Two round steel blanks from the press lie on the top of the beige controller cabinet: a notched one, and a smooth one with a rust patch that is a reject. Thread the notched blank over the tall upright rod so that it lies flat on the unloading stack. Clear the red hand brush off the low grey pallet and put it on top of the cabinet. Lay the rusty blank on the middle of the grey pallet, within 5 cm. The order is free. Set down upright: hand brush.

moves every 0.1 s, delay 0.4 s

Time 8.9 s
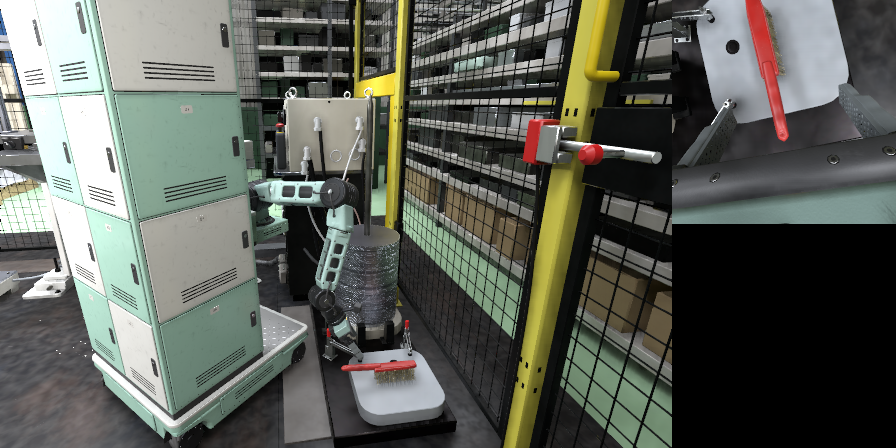C517 R522695521553585507512500401110e508570547

hold
R500505501500500500467
R501512502
R503522505500499500500
R504537509e511533514
R505548512500498501500e515549525
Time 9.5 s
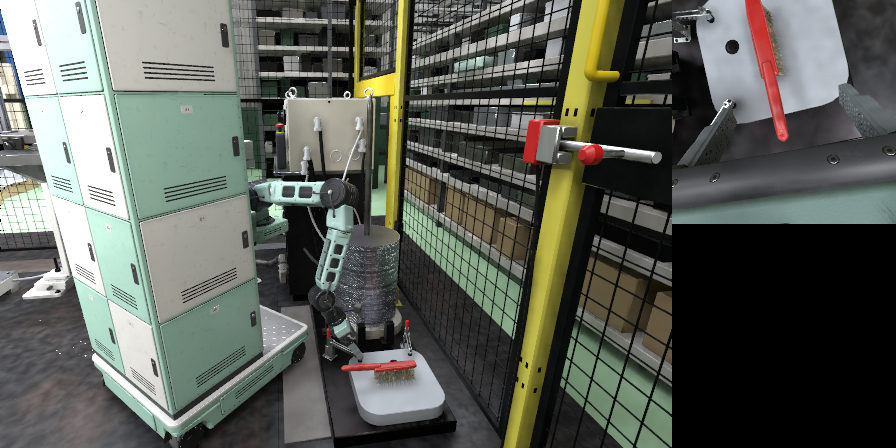C517 R522695521553585507512500401110e508570547

R506554513499498501500e512553526
R507553512e506550522
R510544509e501537514
R511537506500499500500
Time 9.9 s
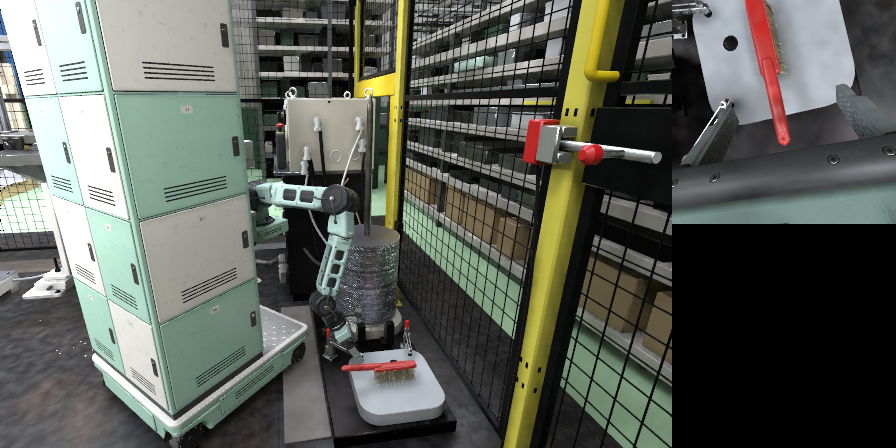C517 R523705524552585508514501401077e512584553

R511526503
R508518502
R504510500
R502505500
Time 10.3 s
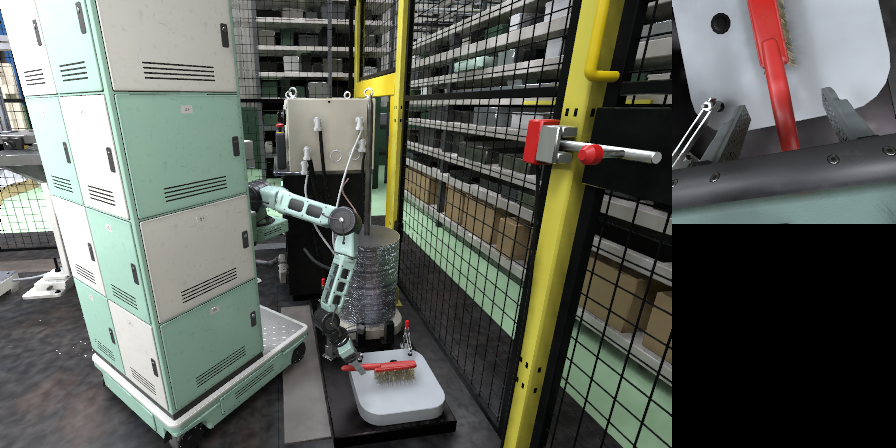C517 R526724528552585508515500401077e513602559

hold
R501502500500500500460
R500502500500500500460
R500502500500500500460
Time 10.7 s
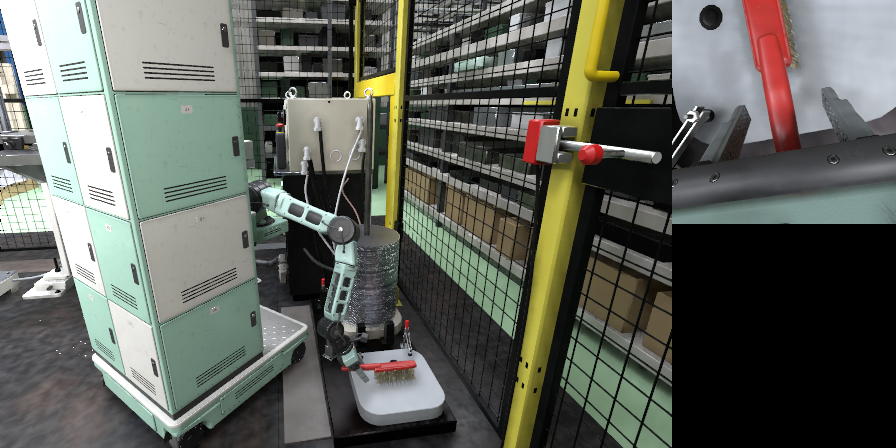C517 R529730528552585509516500401077e512606560

R500502500500500500460
R501502500500500500460
hold
hold
hold
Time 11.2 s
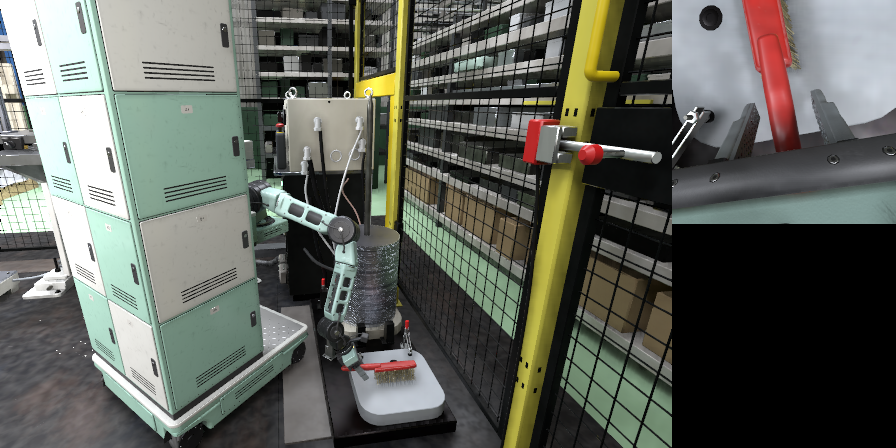C517 R529729529552585509516500401041e512606560

hold
hold
R500502499
hold
R499503499
R499503499
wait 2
R499496500
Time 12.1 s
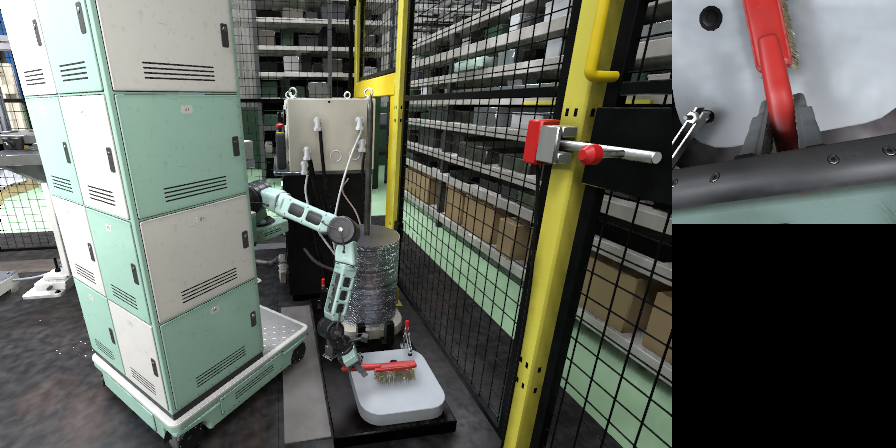C517 R529729528552585509516500401022e512606560

R500488500
R502474500499501500500
R502463501500503499500e509457503
R502454503500506499500e508448502
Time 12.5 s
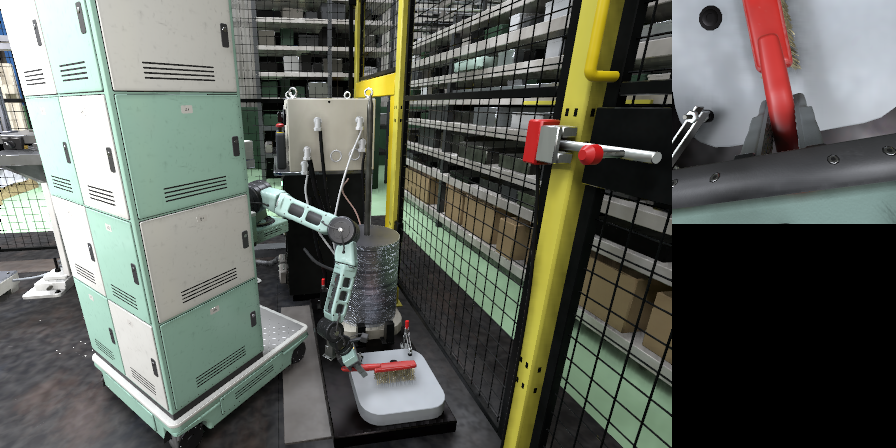C517 R528729528552585509516500401022e512606560

R502450505500509499500e507443505
R503448507500513499500
R503446508500516498500
R503445510500518498500e500435519
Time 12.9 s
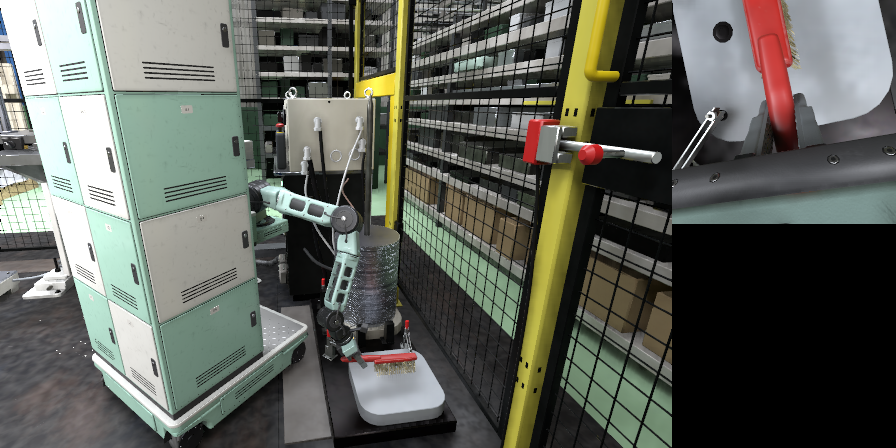C517 R528715529552585506511500401022e516592562

R502444510500518498500e495433519
R503445510499518498500e490433520
R503446509499518498500
R503446510499517498500
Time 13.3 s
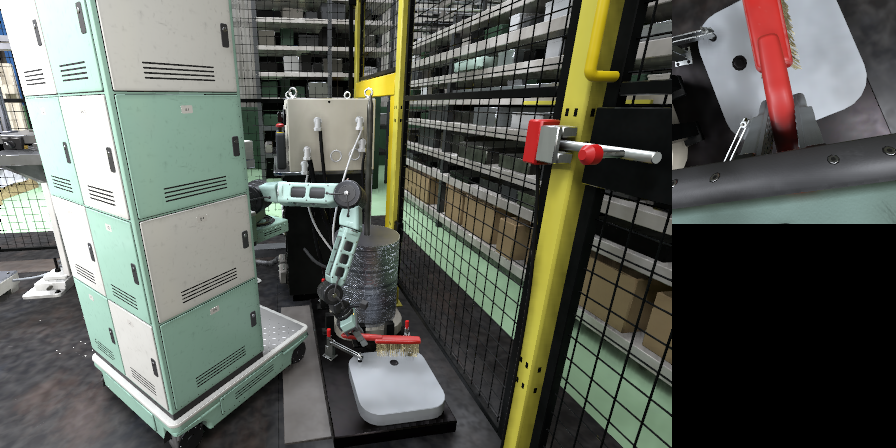C517 R529696531554584496494499400022e518576568

R502445509500516499500
R502445510500515499500e468433523
R502445510499513498500e462434521
R503444510499511498500
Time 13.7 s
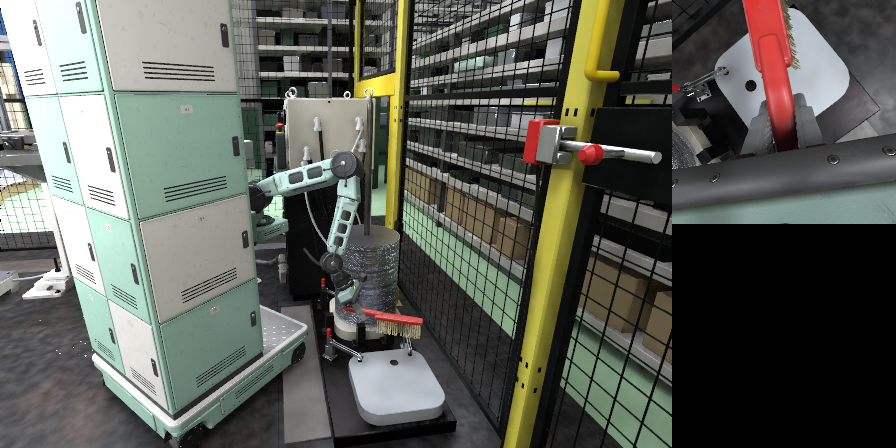C517 R529673535552583481468499405022e516552578

R503444510499510499500
R503445510500508499500
R502445511500507499500
R502444510499505499500
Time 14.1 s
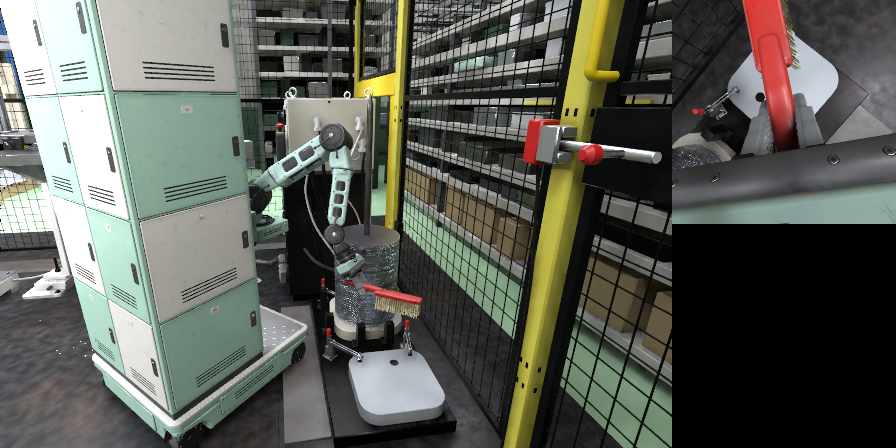C517 R529650539548582471450499414022e506529590

R503445510499504500500
R504445510
R504444511
R503444511500499500500
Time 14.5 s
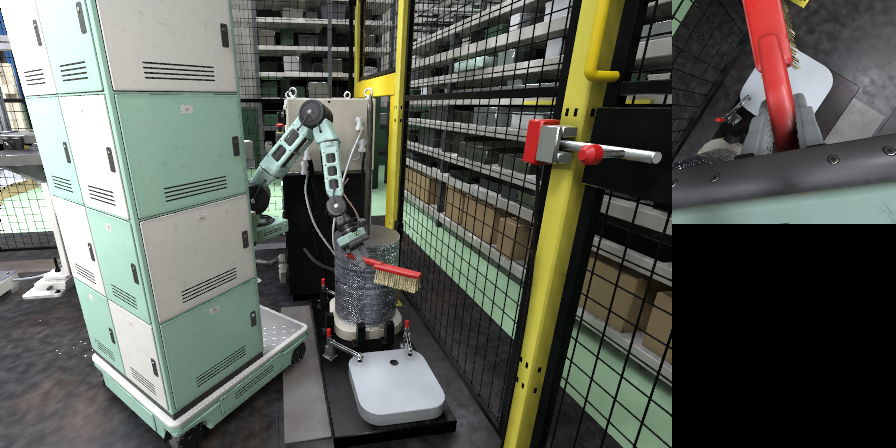C517 R530627544545582466440500420022e488509598

R504444510500498500500
R506444509500497500500
R507445508500496500500
R506445509500495500500
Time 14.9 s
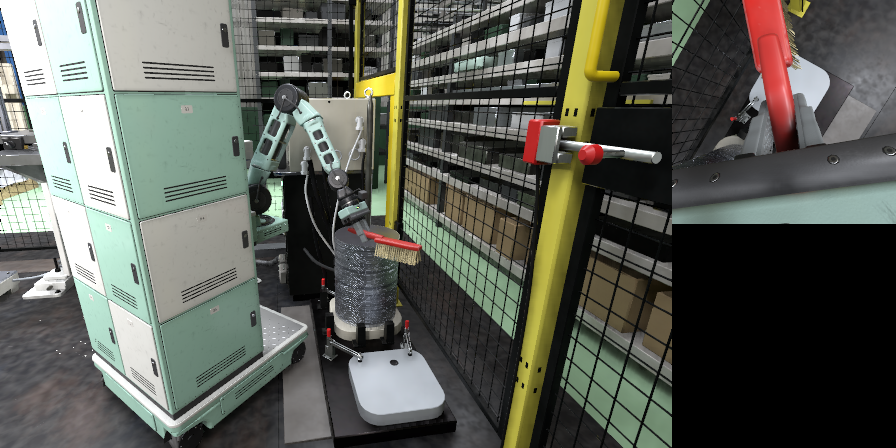C517 R530602549544583465438499421022e461493602

R504444510500494500500e437494460
R504444510500494500500e442499457
R505445510500494500500
R505445510500494500500
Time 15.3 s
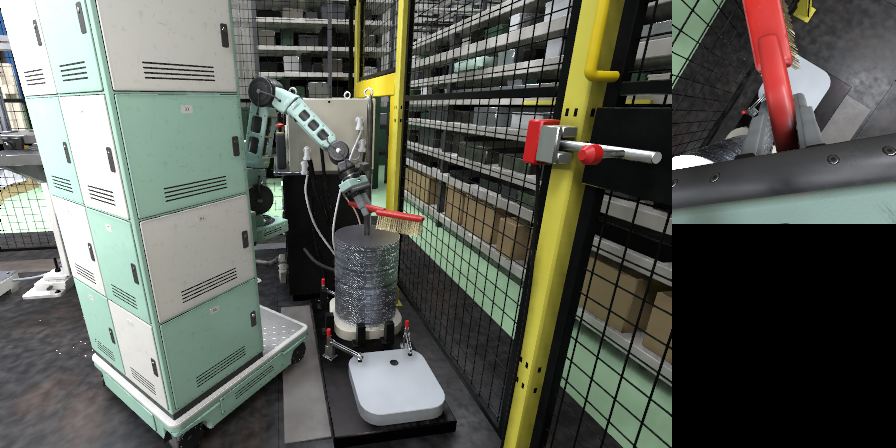C517 R531582553544584468441500419022e445488598

R505445511500494500500
R505447511500494500500
R505451510500495500500
R504462508500496500500
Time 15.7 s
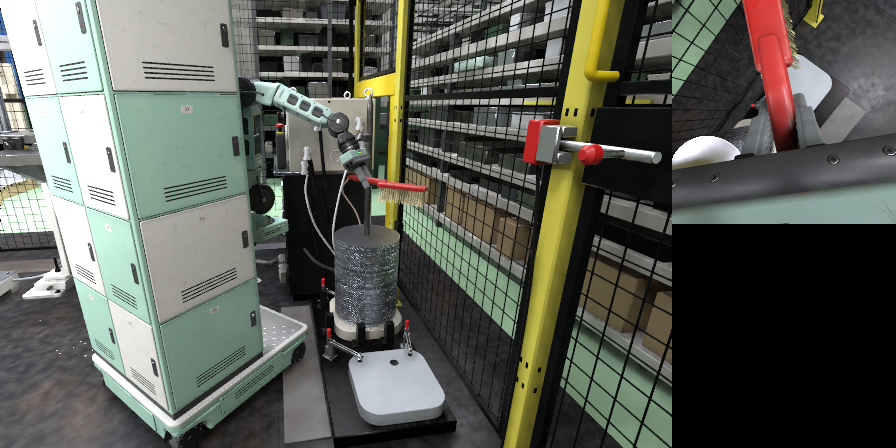C517 R531556558546584472449500414022e427487586

R504475505500497500500
R503489502
R503497501
R503501500
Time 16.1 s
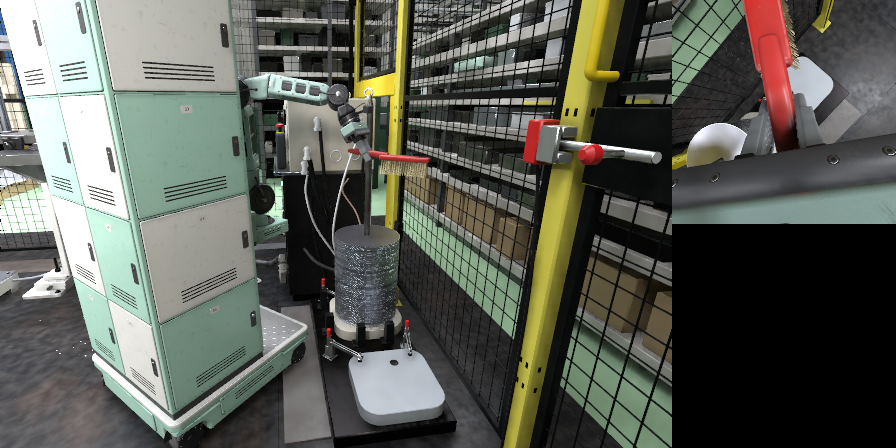C517 R532538561547585476455500411022e424487582

hold
hold
hold
hold
R505502500
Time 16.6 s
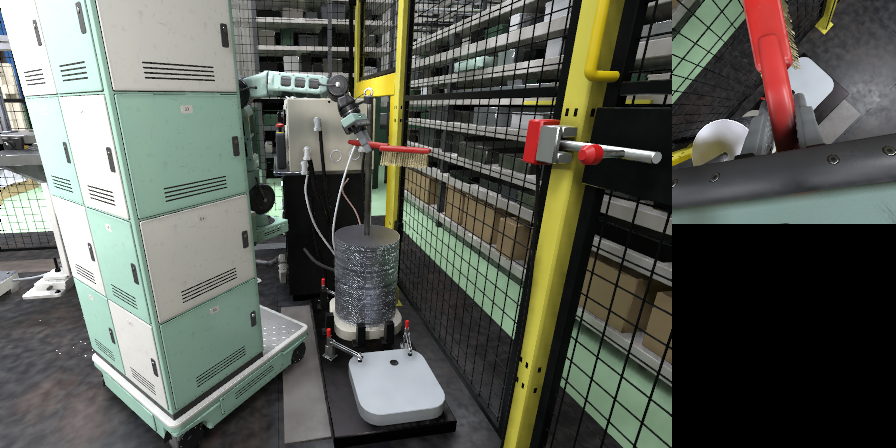C517 R532533562547585477456500410022e424487582

hold
R505502501
R503501500500500499500
R503501500
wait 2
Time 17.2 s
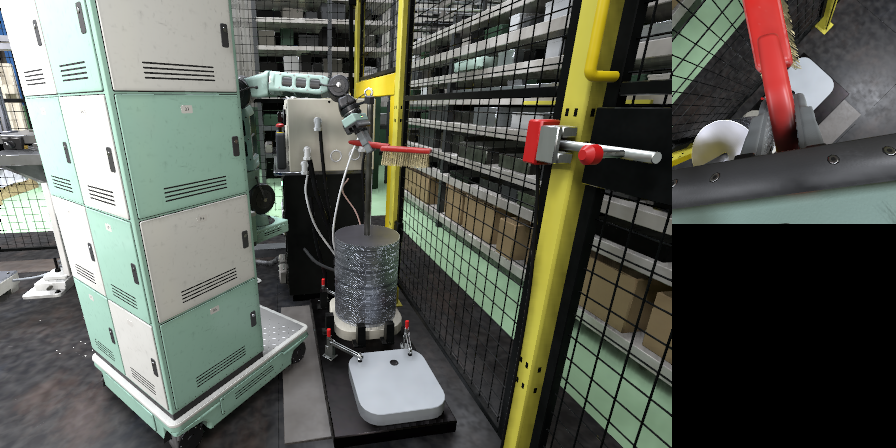C517 R533533562547585477456500410022e424487583

R503500500
R503496500e486497488
R503491500e486491488
R503487500e486486487
R502483500e485483487
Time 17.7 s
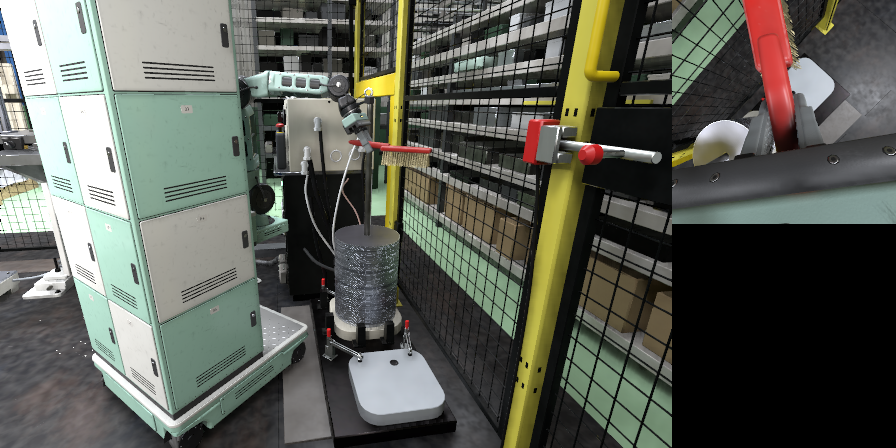C517 R533533562547585477456500410022e424487582

R502479500e485481487
R503475500e485480487
R503474500e486480487
R503476500e486480487
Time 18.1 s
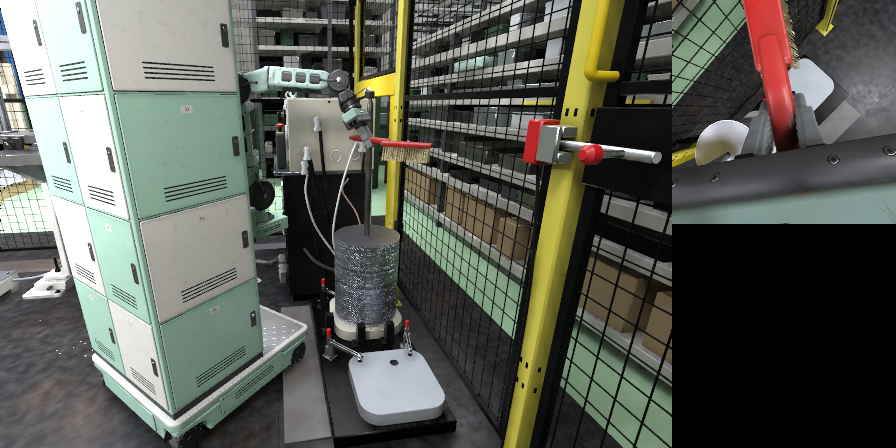C517 R533529562547585477456500410022e424484583

R503479499e485480487
R503479499e485480486
R503479500e485480486
R502479500e484480486
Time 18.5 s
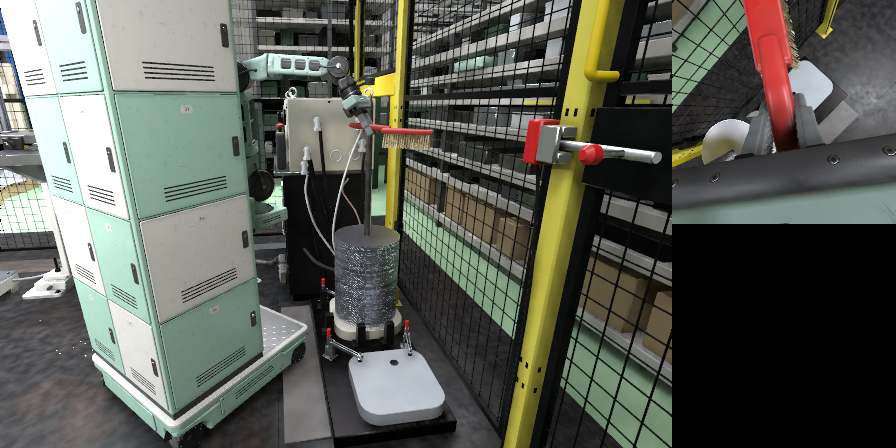C517 R533517563547585477456500410022e424472583

R503479500e484480487
R503480500e485480486
R503479500e485480486
R503479500e484480486
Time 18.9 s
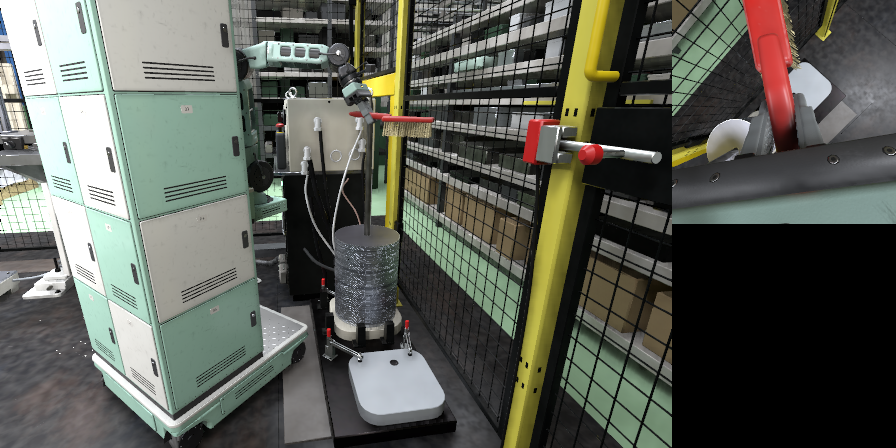C517 R533508562547585477456500410022e425463583

R503480500e484480486
R503479500e484480486
R503479500e484480485
R503478500e484480485
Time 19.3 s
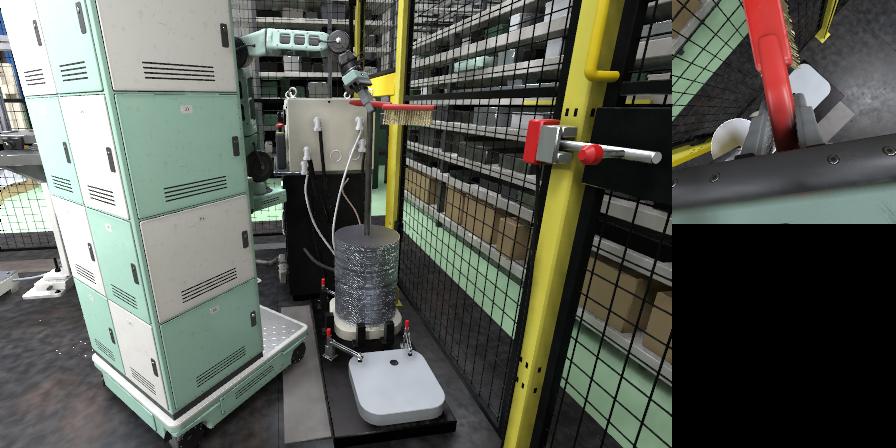C517 R533499562547585477456500410022e425454583

R503480500e484480485
R503479499e484480486
R503478499e484480486
R503478500e483480485
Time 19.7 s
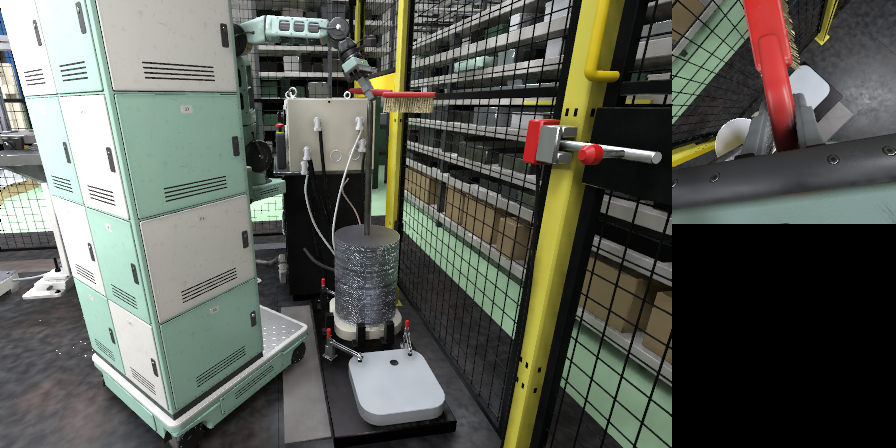C517 R533490563547585477456500410022e425445583

R503479500e483480485
R503480500e483480485
R503479500e483480485
R504479500e483480484
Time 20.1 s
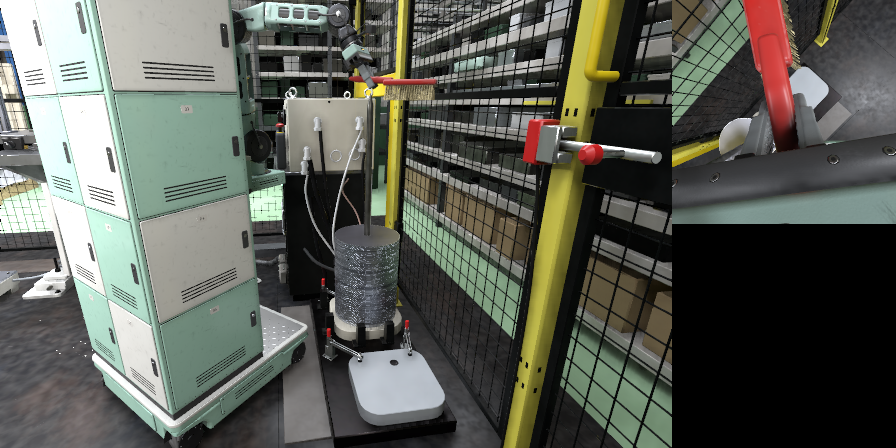C517 R533480562547585477456500410022e425436583

R504478500e483480484
R503478500e483480485
R503479500e482480485
R503481500e482480484
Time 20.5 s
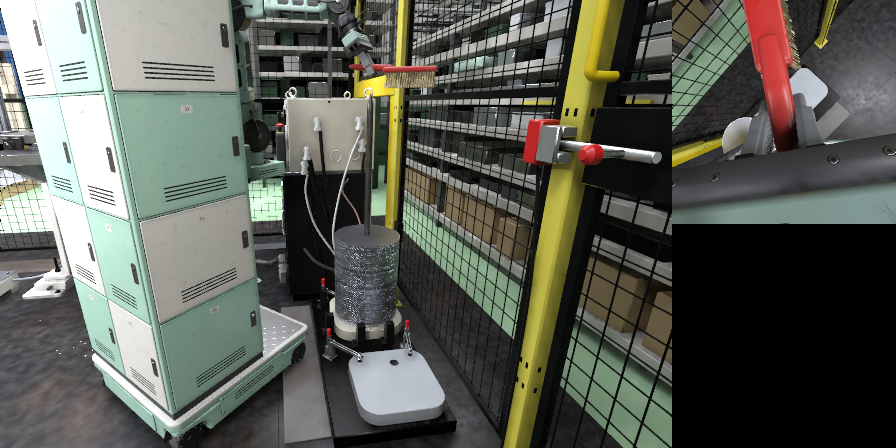C517 R533471562547585477456500410022e425427583

R503484500e482480484
R504487500e482484484
R504492499e482491484
R504496500e482498484
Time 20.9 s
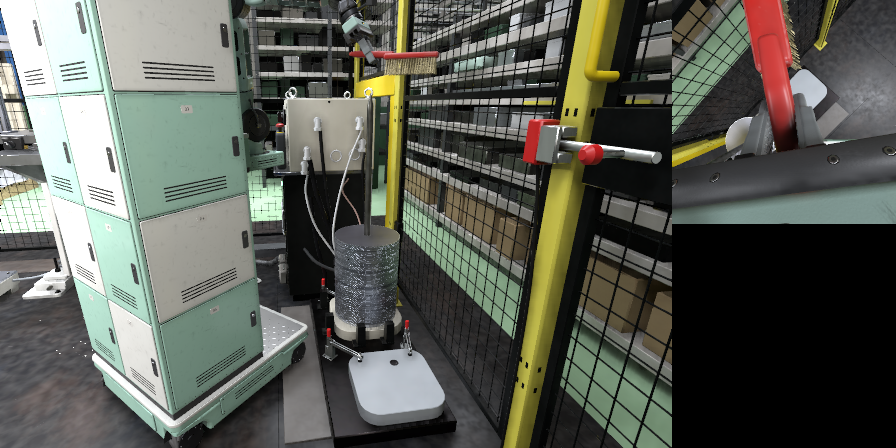C517 R533463562547585477456500410022e425418584

R503499500e482502484
Re482503483
hold
hold
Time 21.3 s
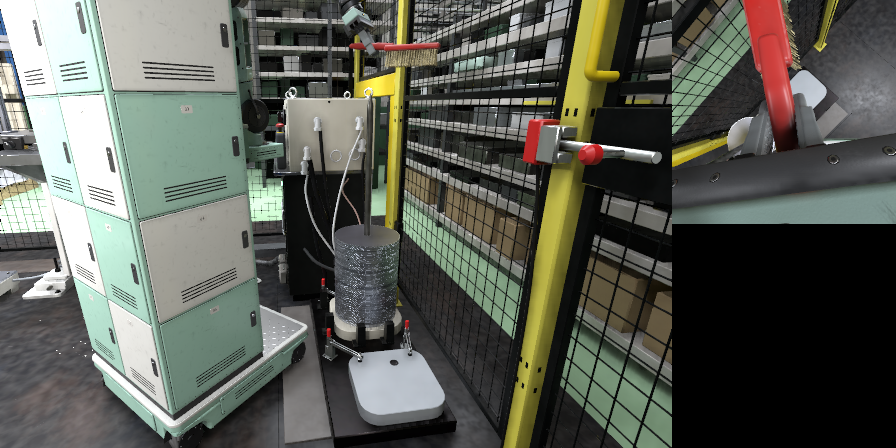C517 R533458562547585477456500410022e425412584

R502501509
R501500520500499499500
R499499537499497499500
R497498550499496500500
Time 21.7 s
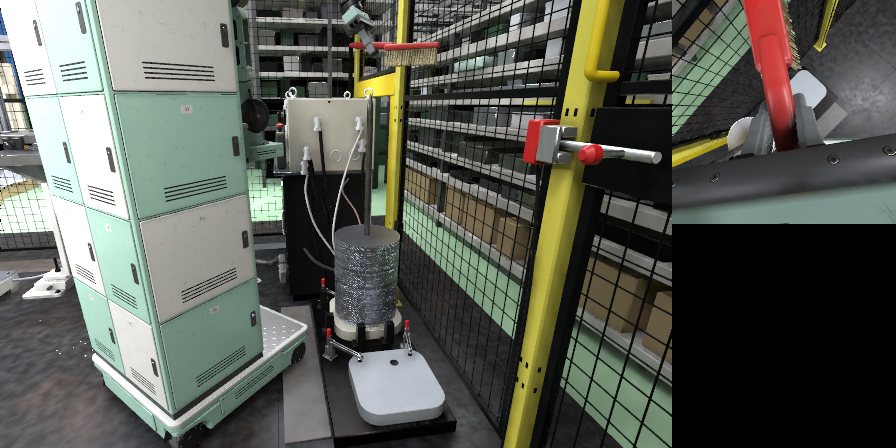C517 R533458562547585477456500410022e425412583

R495498561500496500500
R495497564500496500500
R495497566500496500500
R495497566500496500500
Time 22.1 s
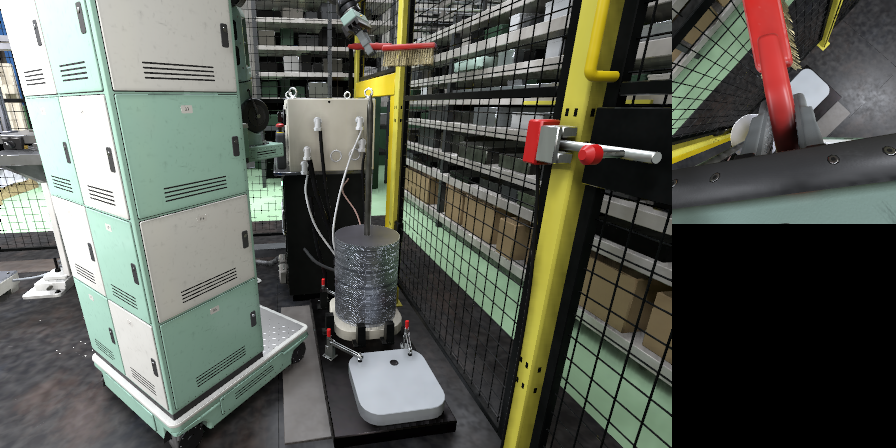C517 R531458576548585477459499409022e423412583

R494498566501496499500
R493497565501495499500
R491497565500494500500
R489498566500494500500
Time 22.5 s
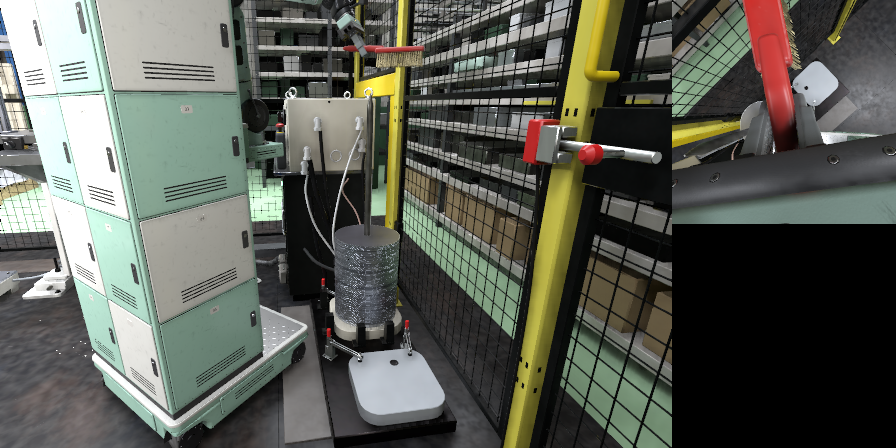C517 R528456601549585480463499407022e424412586

R487498566500494500500
R486498566500493500500
R485498565500492499500
R483498564500491499500
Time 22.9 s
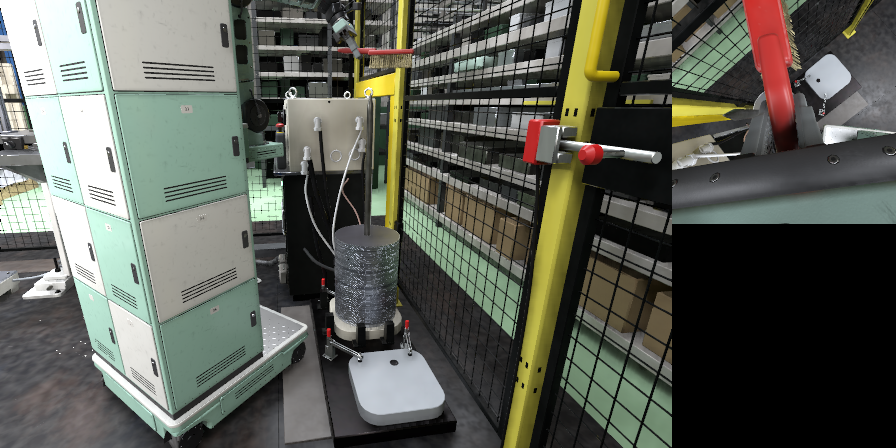C517 R523455627550585484470500405022e428411592

R481498564500491499500
R479499563500490500500
R478499562500490500500
R477498559500489500500
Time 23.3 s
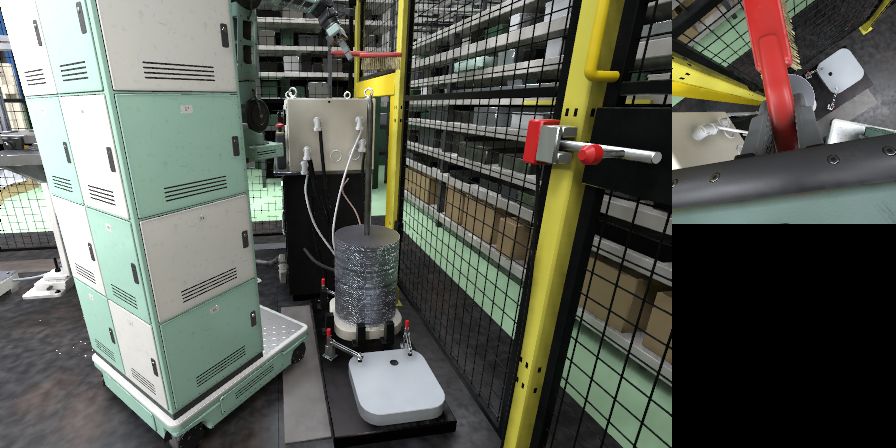C517 R517454650552585488478500402022e431411598

R476498557501489500500
R475499557501489500500
R473500560500488499500
R472500562500488499500
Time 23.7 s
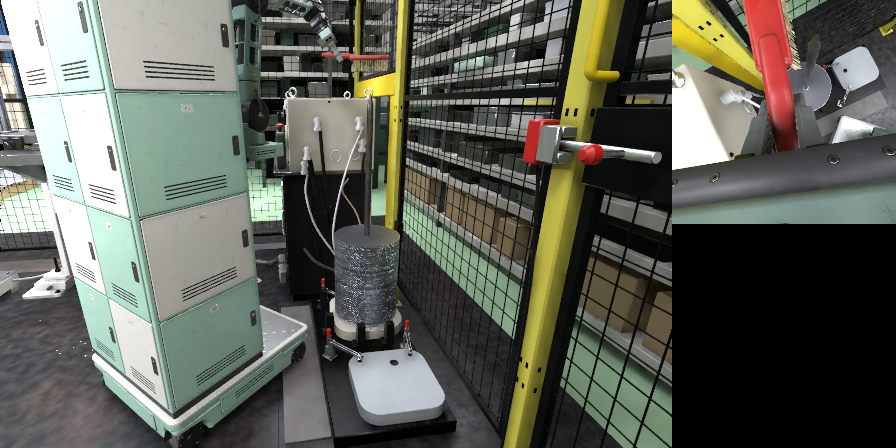C517 R507453676553585495491499400022e434412607

R472500562500488499500
R472500561500488500500
R472500559500488500500
R475500555500489500500
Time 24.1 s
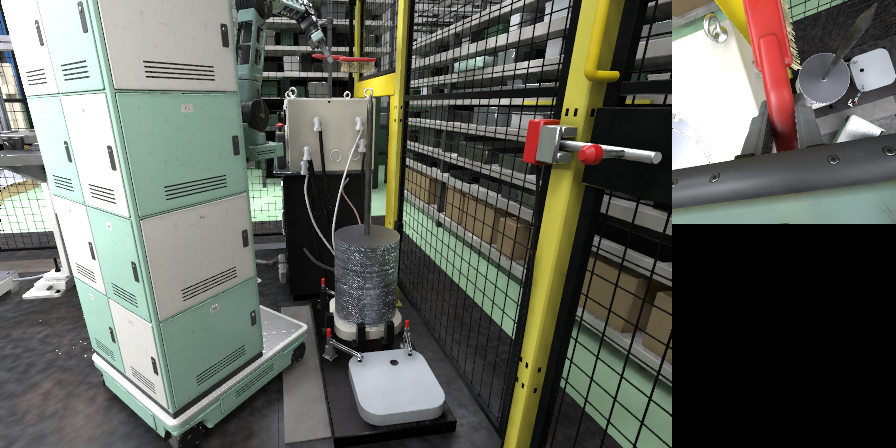C517 R494452702553585504509499400022e437415621

R482501542501491499500
R488501528501494499500
R496501513
hold
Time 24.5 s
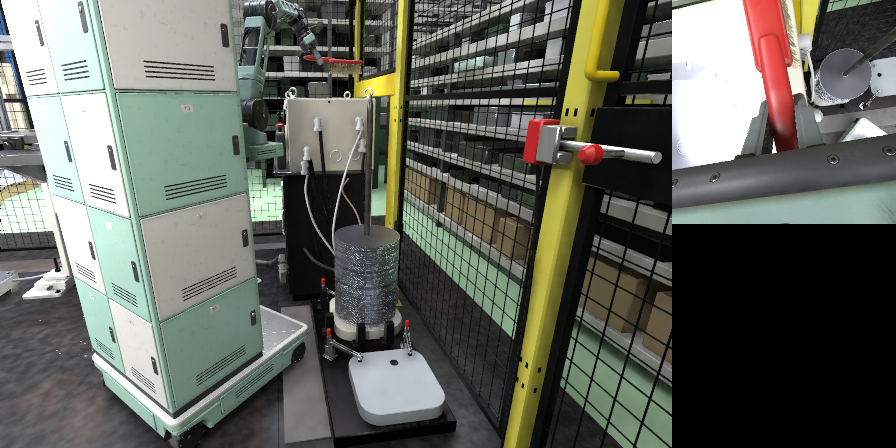C517 R484451722551585511523499403022e438419632

hold
hold
R507506503
R514512506
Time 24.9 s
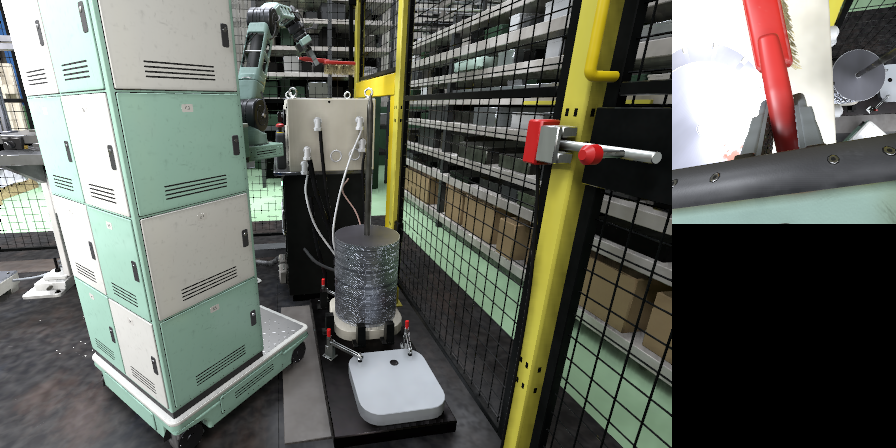C517 R479451732551585515530500405022e439423641

R525523510
R532531513
R533538514
R529541513
R521540508
